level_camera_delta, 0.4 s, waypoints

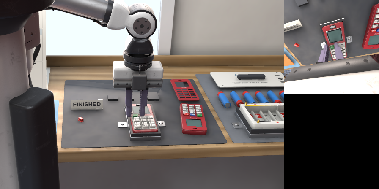R 12 515 904, 0 100 0, 99 0 12, 20. Base. Camera 554, 2 46 89, 100 -5 0

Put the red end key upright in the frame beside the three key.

R479487502500519500500
